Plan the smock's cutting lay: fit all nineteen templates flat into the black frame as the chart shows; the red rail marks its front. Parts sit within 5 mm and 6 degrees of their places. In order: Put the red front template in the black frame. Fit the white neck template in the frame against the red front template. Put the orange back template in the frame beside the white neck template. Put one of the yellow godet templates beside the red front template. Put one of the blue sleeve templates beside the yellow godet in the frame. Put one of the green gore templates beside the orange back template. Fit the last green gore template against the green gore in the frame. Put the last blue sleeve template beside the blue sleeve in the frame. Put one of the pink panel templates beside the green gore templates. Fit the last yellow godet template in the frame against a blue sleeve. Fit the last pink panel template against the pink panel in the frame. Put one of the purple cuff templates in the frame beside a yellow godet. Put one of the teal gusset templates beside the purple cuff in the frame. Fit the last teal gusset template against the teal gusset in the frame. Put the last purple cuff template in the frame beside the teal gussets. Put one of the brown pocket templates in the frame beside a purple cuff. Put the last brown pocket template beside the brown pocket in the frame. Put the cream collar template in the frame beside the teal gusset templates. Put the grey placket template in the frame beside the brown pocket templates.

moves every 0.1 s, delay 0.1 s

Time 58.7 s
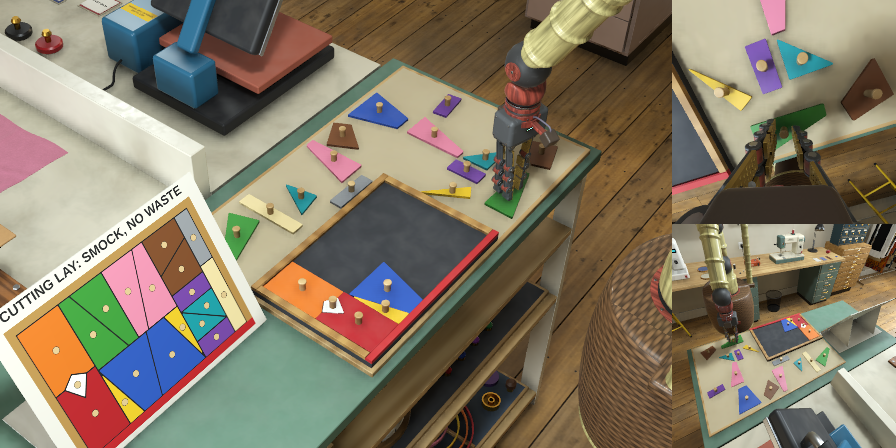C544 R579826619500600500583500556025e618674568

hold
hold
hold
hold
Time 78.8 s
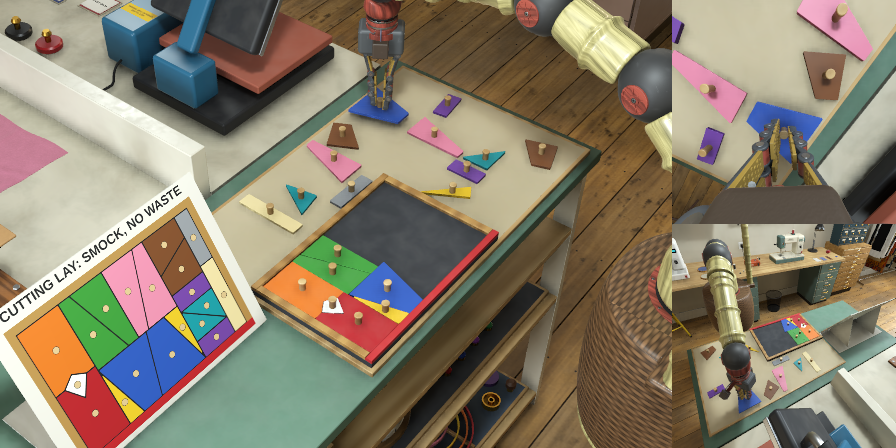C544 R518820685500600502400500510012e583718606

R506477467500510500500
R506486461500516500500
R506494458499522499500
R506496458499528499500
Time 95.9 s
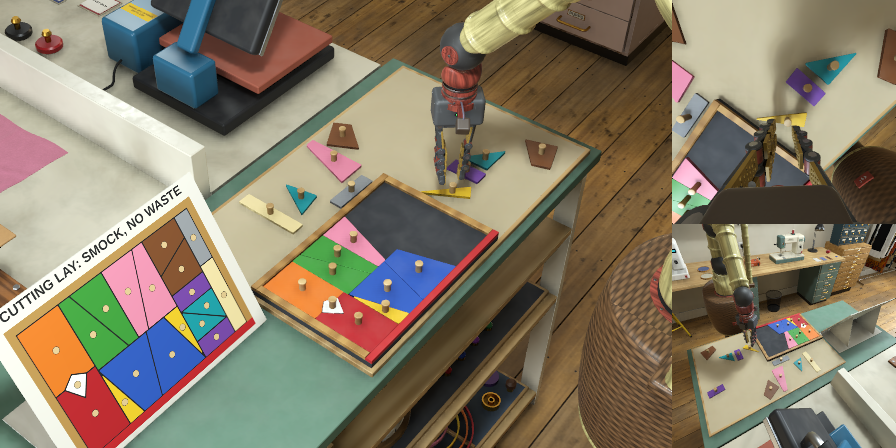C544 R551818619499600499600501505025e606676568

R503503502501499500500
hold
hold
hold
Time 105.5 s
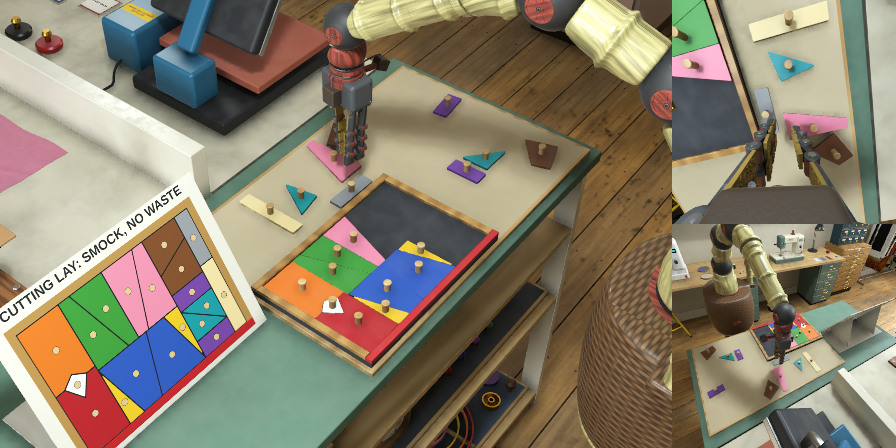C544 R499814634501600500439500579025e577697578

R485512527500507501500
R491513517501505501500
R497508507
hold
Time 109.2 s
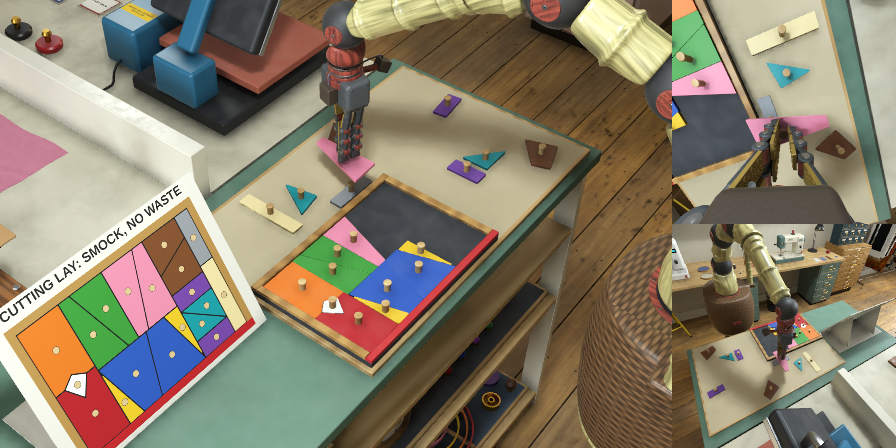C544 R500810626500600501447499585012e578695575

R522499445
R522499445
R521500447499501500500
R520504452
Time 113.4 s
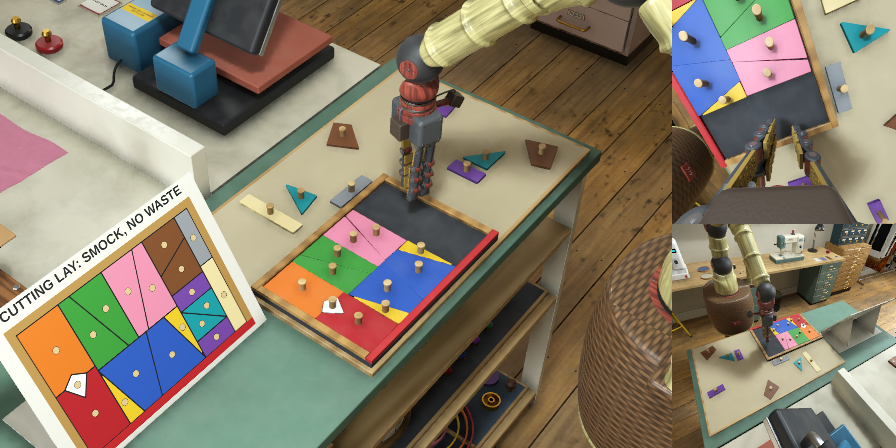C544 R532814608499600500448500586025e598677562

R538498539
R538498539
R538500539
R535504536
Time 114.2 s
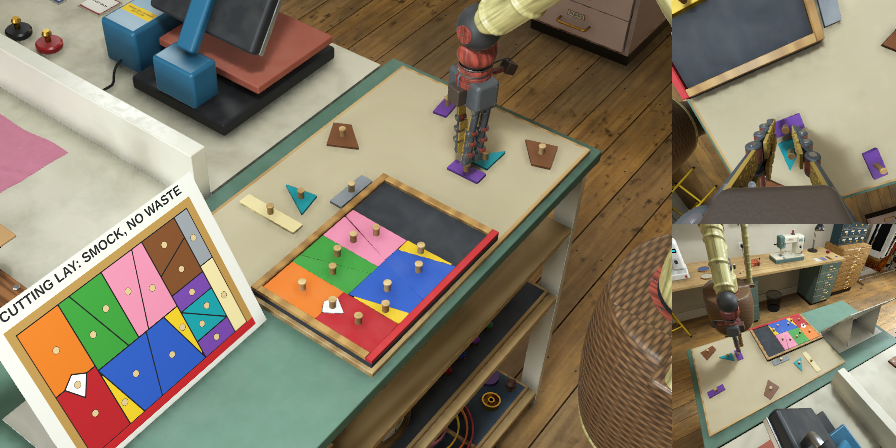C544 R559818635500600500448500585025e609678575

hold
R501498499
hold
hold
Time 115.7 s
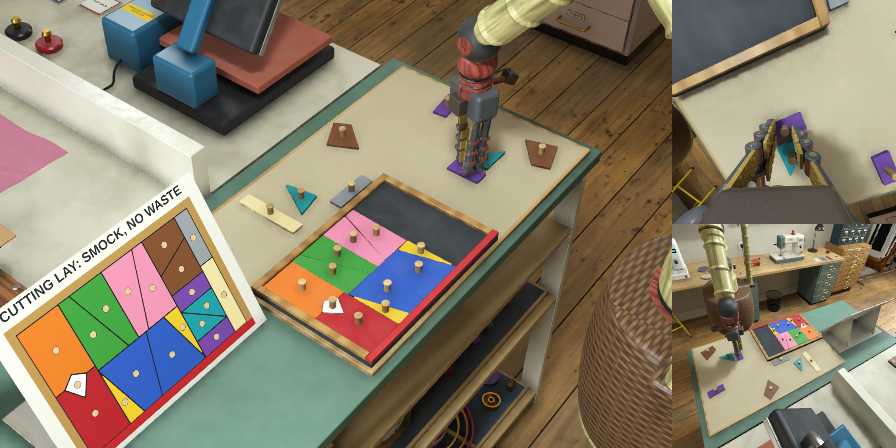C544 R560824636500600500449500586025e607681578

hold
R501498499
R501499499501500500475
R501499500
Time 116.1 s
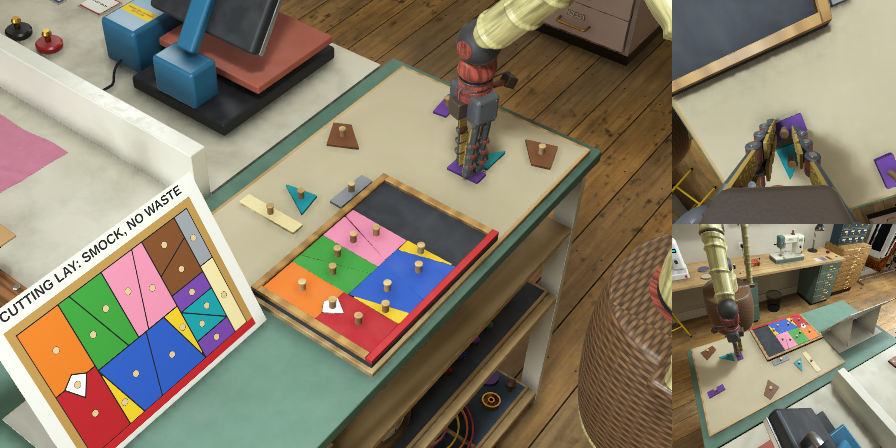C544 R560826636500600500449500586025e606682579

R501498500500500500500
hold
hold
hold
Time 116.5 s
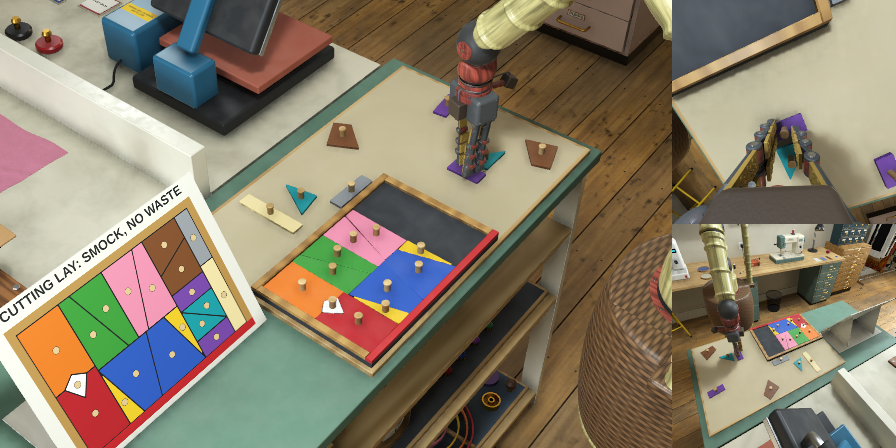C544 R560826636500600501449500586021e606682579

hold
hold
hold
hold
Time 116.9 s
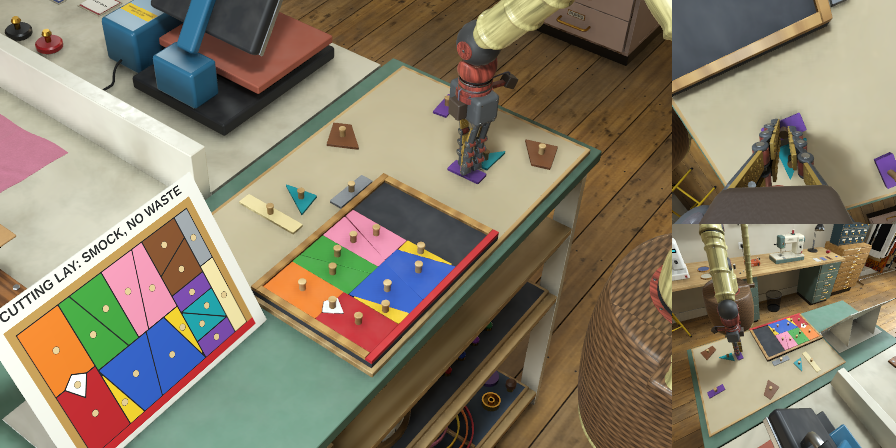C544 R560826636500600501449500586012e606682579

R501486500
R501473498500501500500
R500465490500504500500
R499469479500508500500
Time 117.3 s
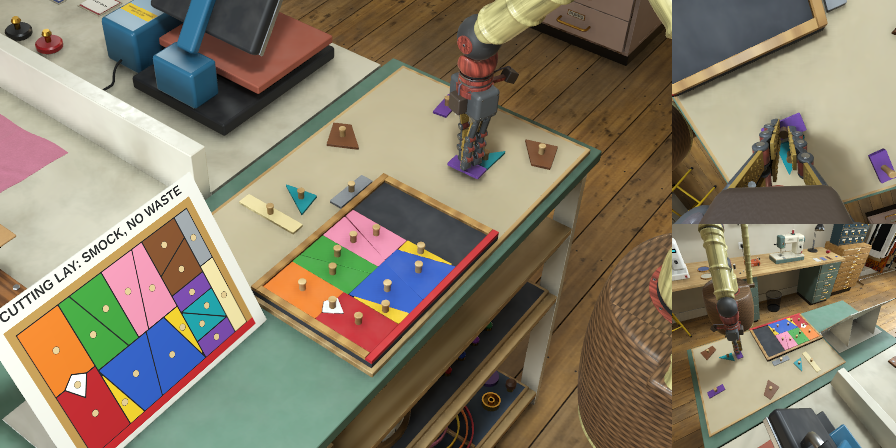C544 R560821636500600501449499586012e608680576

R497477468500517500500
R495485461499526500500
R495494457499531500500
R495497457499534500500
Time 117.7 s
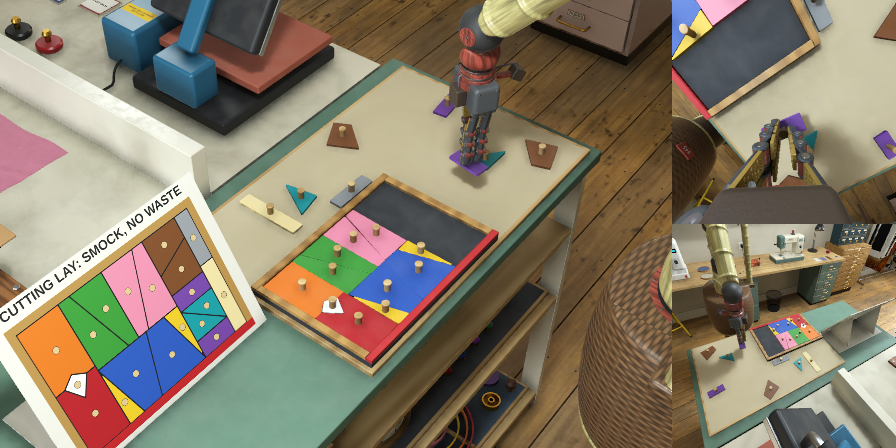C544 R558811624500600502470499595012e612673566

R496499456499535500500
R496499456498535500500
R496499456498535501500
R495499457499535501500
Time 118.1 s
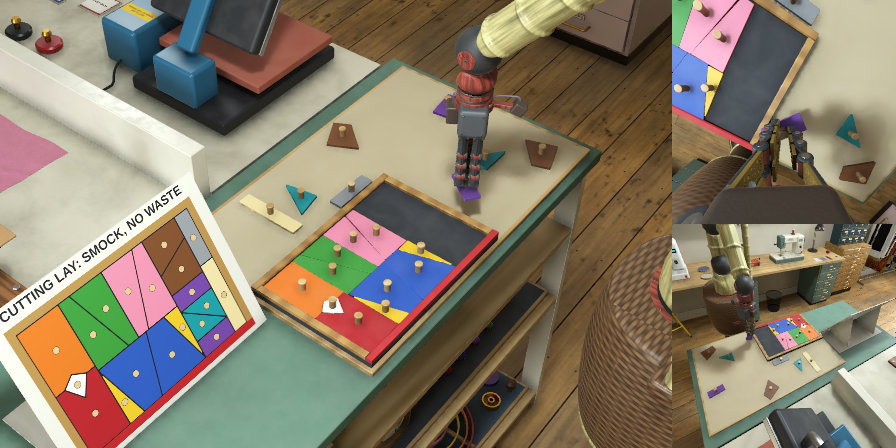C544 R555811606501600501518499598012e613670557

R496499457499535500500
R496500457499535500500
R496503462499534501500
R497506468499531501500
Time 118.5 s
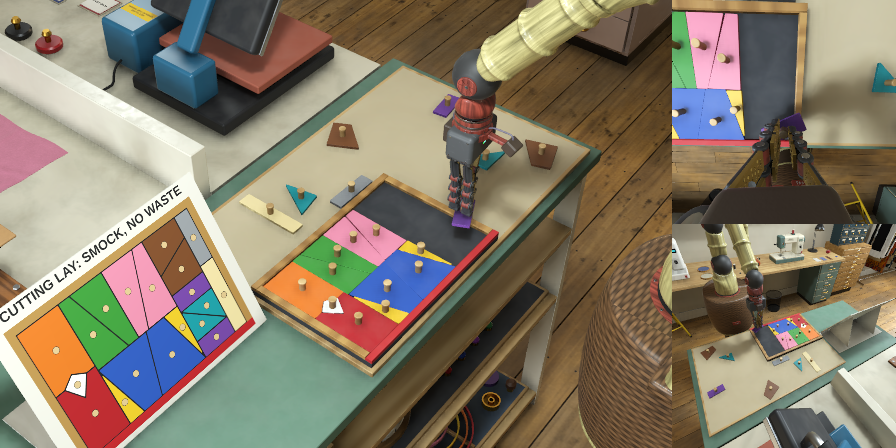C544 R552811589500600501563499577012e615668550

R498508478499524501500
R500508486499516500500
R501505494
R501501498
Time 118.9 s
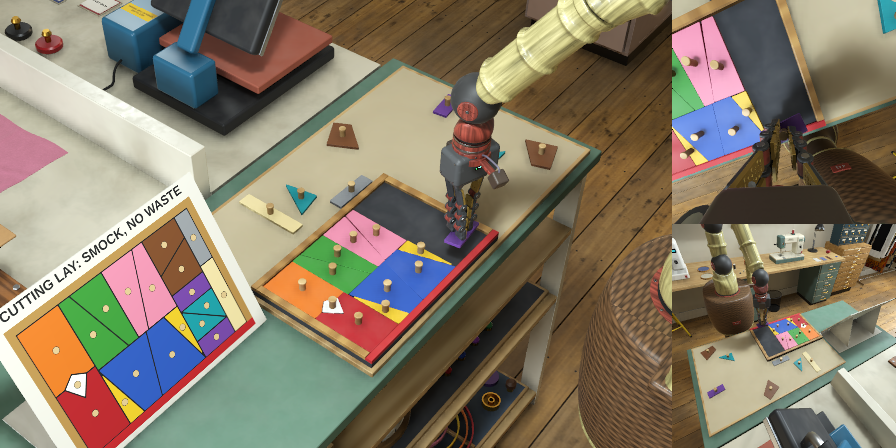C544 R551814578500600500586500551012e614668547

hold
R502499500500500501500
hold
hold
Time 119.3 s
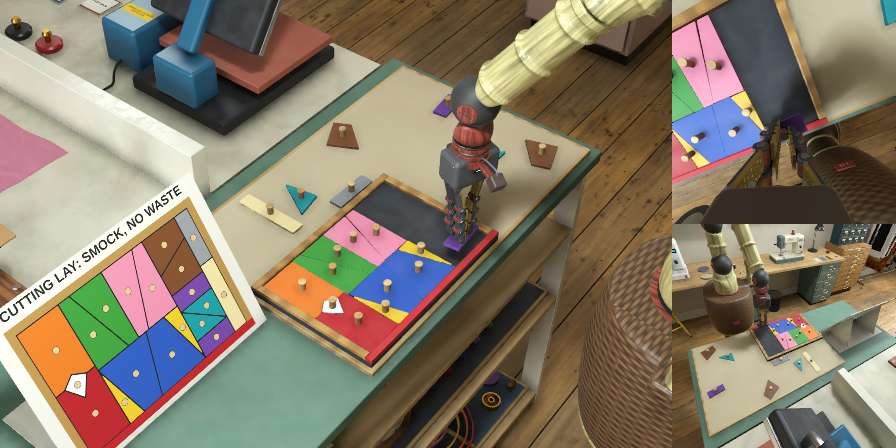C544 R551815578499600500587501549012e613668547

R501498500
R501500500500501500500
R500508500500503499500
R500516500500505499500
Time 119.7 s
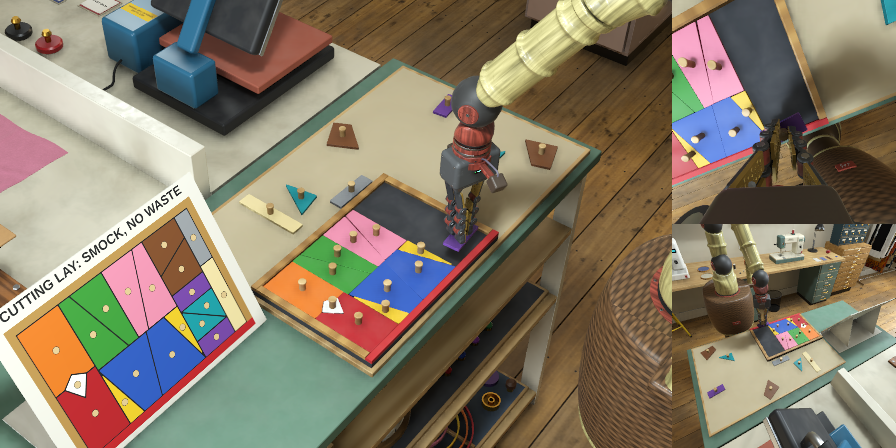C544 R551815578499600500587501549011e613669547

R501518500
R501513500500502501500
R502507499
R502503499
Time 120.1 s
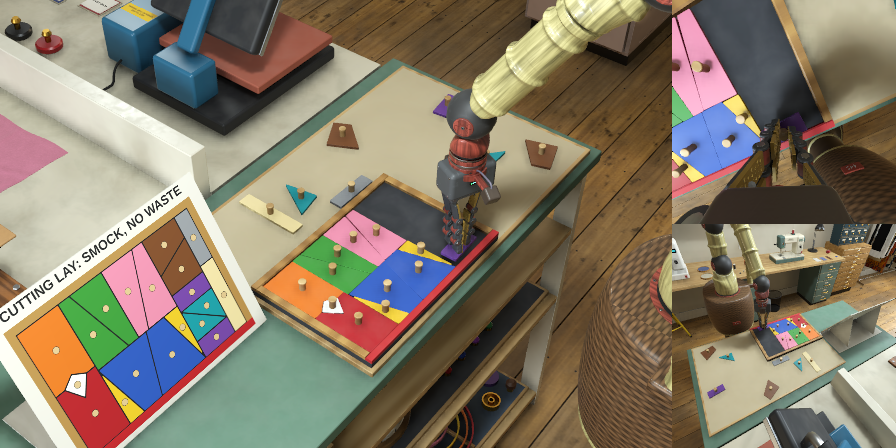C544 R550822578500600500589500545011e608672549

R502501498
R502500497
R502501497
R501501499
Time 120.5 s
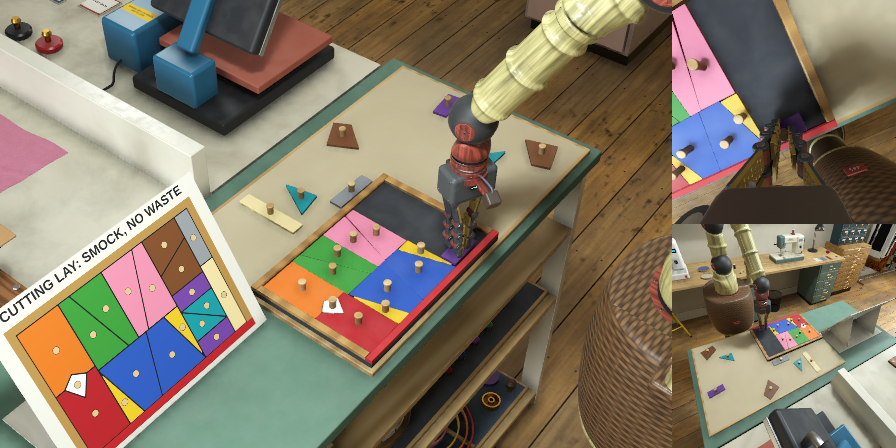C544 R550824577500600500590501544011e608672549

hold
hold
hold
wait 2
R502499500500500500513
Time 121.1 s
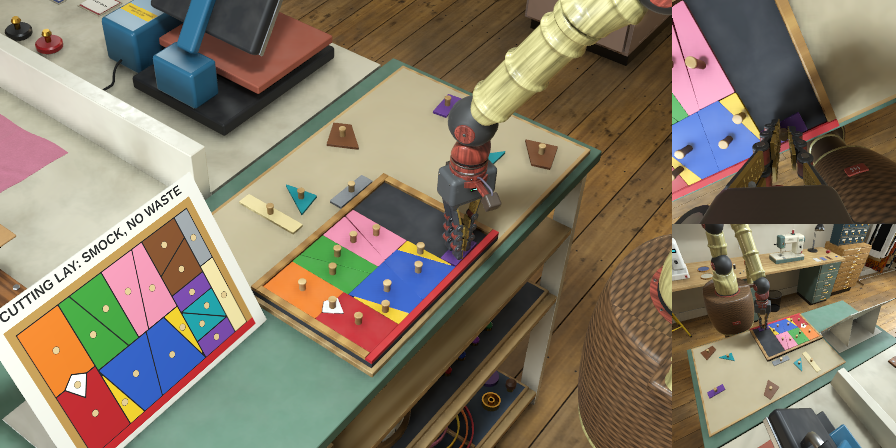C544 R550825577500600500590500544011e607672549

hold
hold
R501498500
hold
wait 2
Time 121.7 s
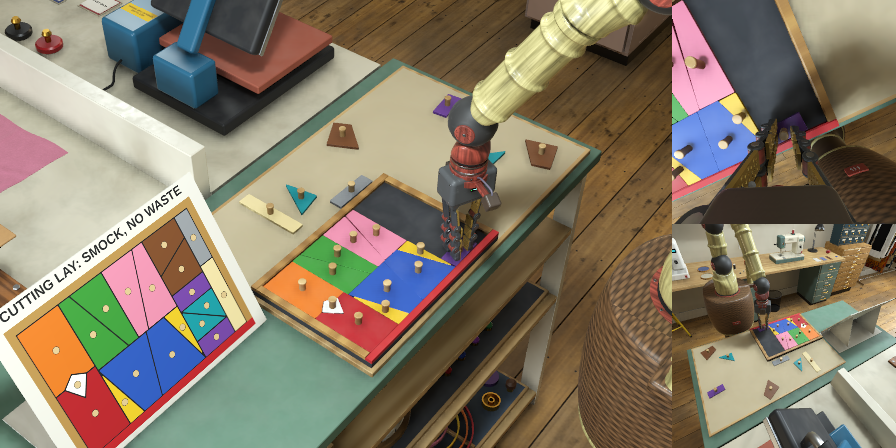C544 R550824577500600500590500544024e607672549

hold
R502491500
R502478501
R505471512500503500500
R510475531500509500500
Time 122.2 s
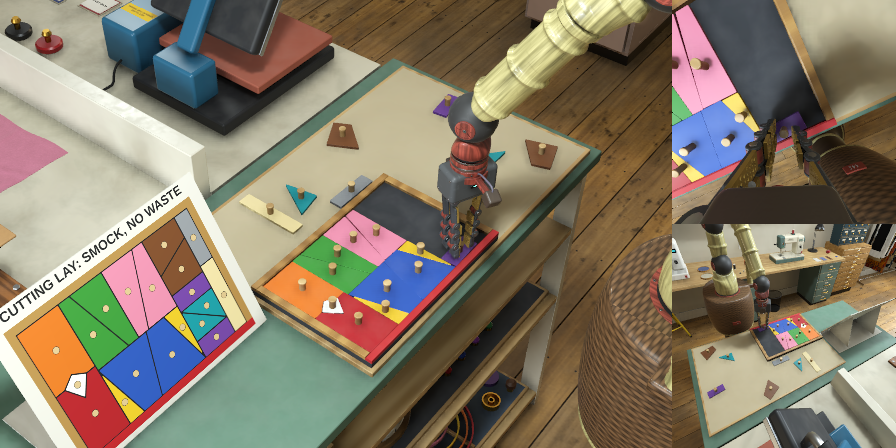C544 R550821577500600500590500544025e610671548

R513484547500518500500
R515493554500526500500
R515498556500532499500
R516499556501534499500
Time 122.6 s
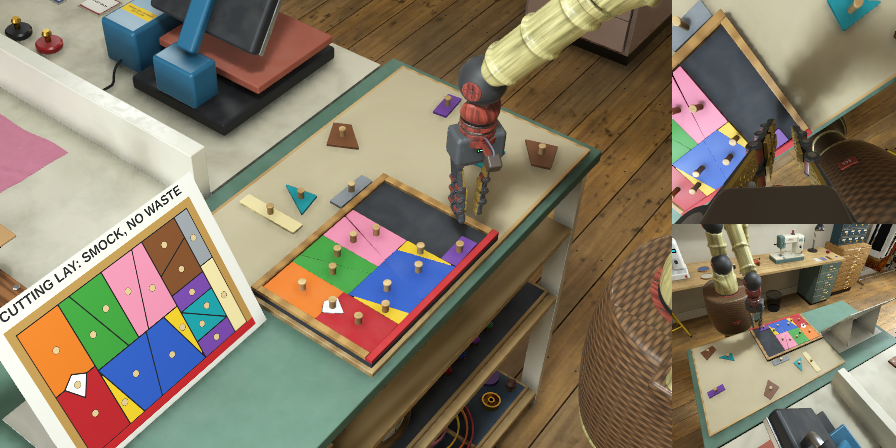C544 R555814593499600499597501523025e614669553

R516499555501534500500
R517499554501534500500
R516499555501535499500
R516499556502535499500
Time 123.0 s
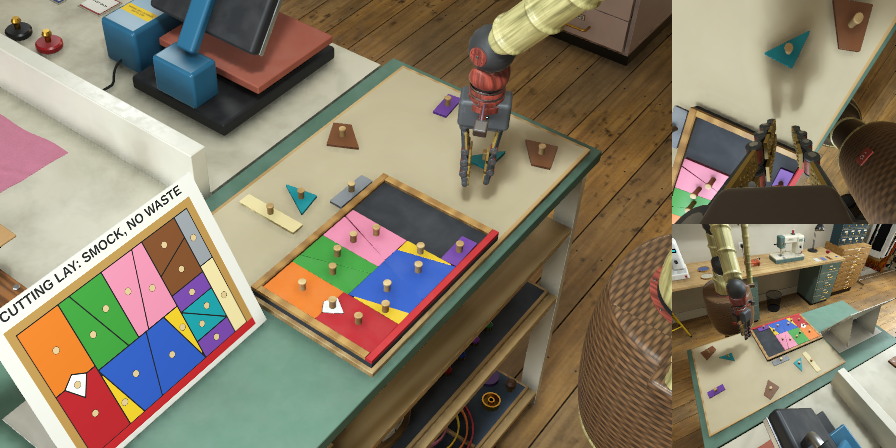C544 R562814616499600499597501475025e615671563

R515501555502534499500
R515505550501533500500
R512511540501528500500
R509514528502520500500
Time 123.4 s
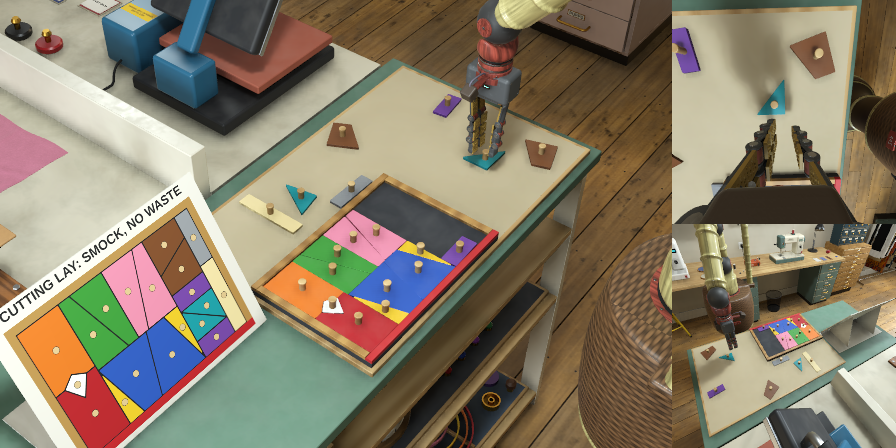C544 R568815637499600500574500433025e614676575

R505512515502512499500
R502506505
hold
hold
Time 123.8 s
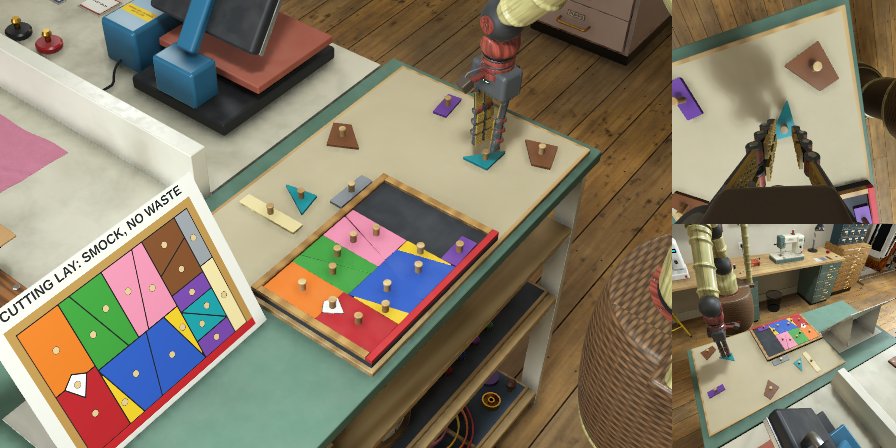C544 R571820646500600501559500420025e613680581

hold
hold
R501506499
R501513499
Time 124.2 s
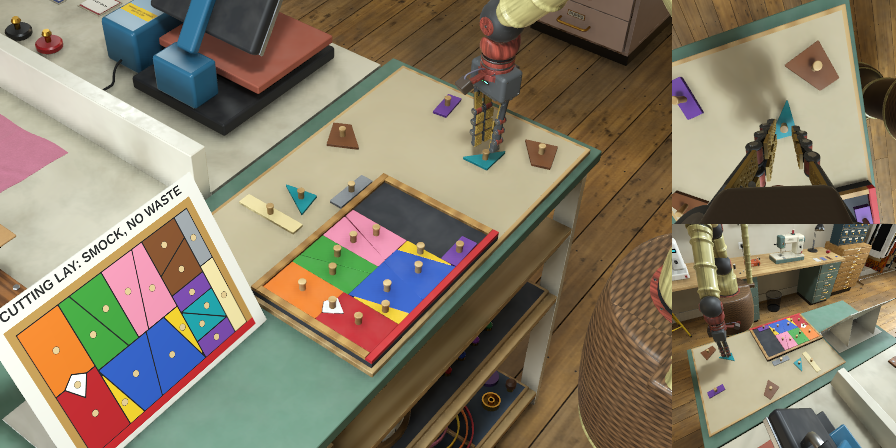C544 R571820645500600501560501420025e613680581

R501515498499501501500
R500511499
hold
R501500499
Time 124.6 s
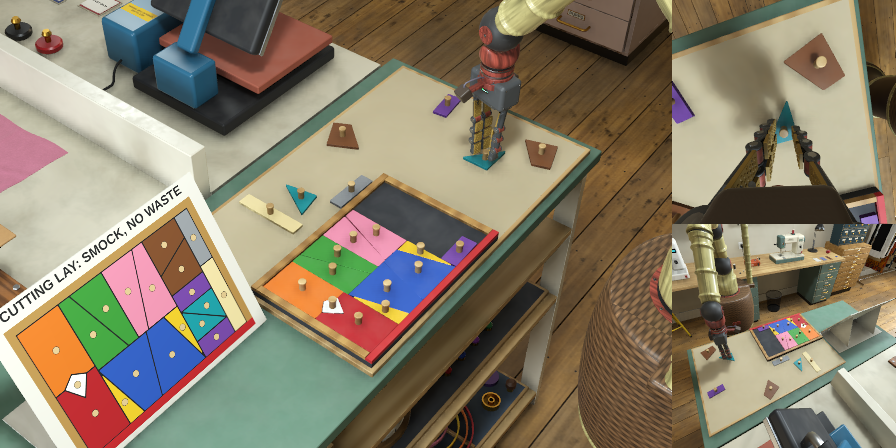C544 R571825645499600500559500419025e612682583

hold
R501499500501500500475
hold
R500498499500500500500
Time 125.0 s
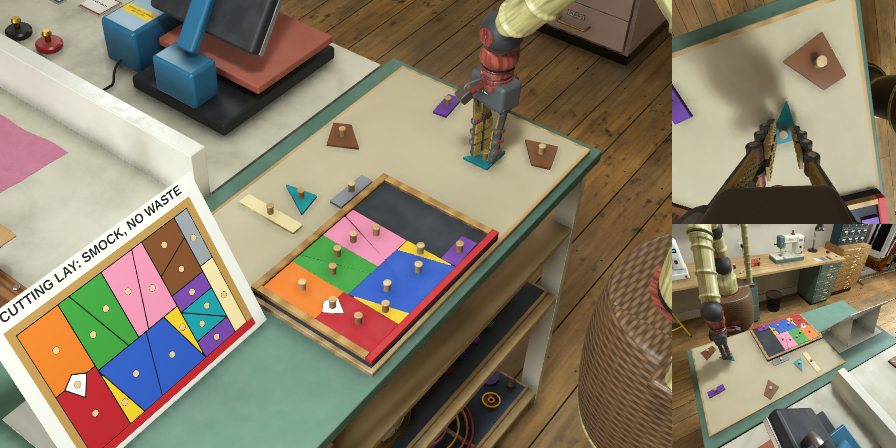C544 R571826645499600501559501419025e612682583

hold
R501498499
hold
hold
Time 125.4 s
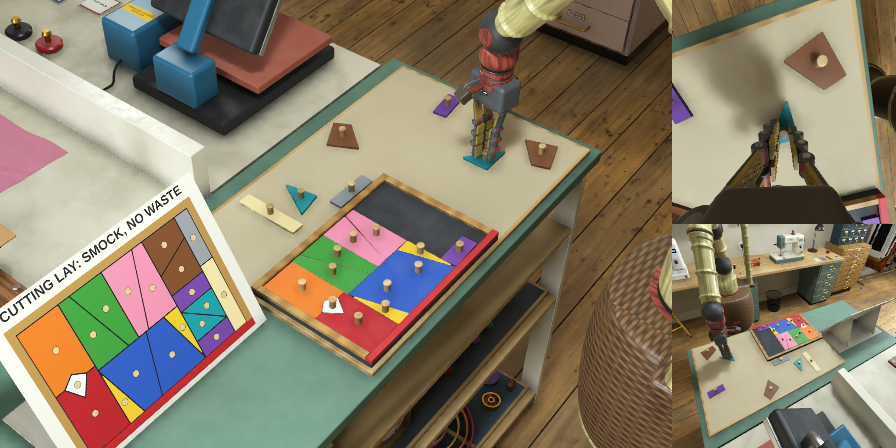C544 R571826645499600501559501419013e612682583

hold
hold
hold
R500485500
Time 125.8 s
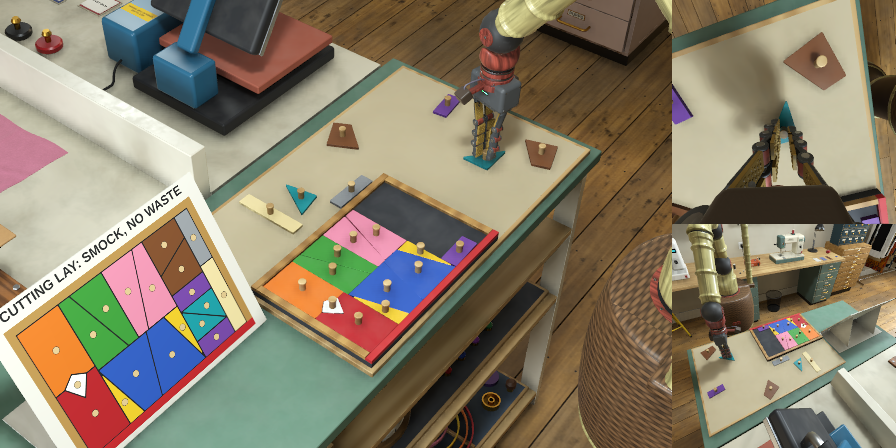C544 R571826645499600501559501419012e612682583

R499471497
R494462485
R490466469
R483476456
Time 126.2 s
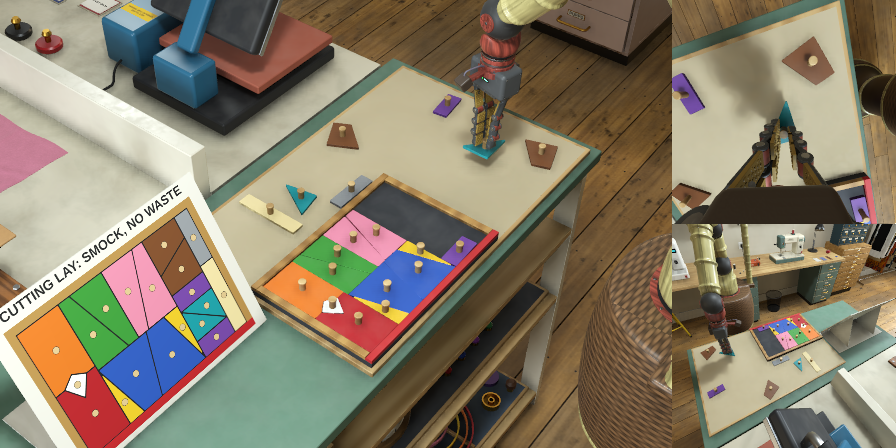C544 R569815641499600501559501419012e614678578

R479488449
R478497446
R478499446
R479499446
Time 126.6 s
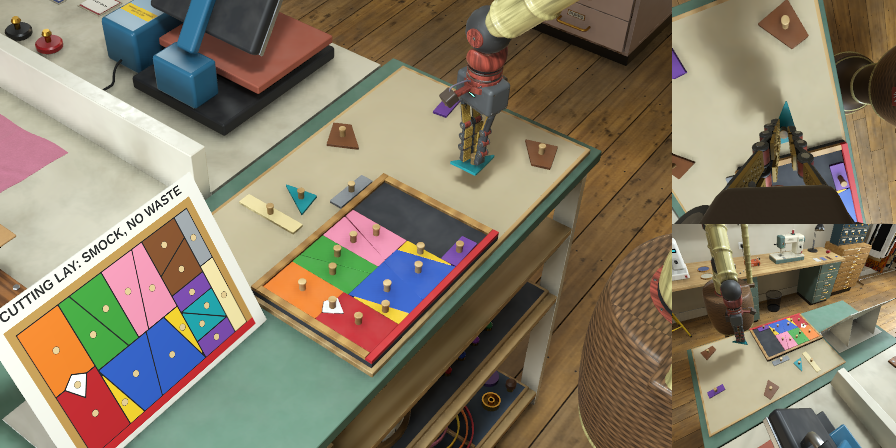C544 R560811621500600502559501419012e614672566

R479499446
R479499446499501501500
R479500446
R480501449
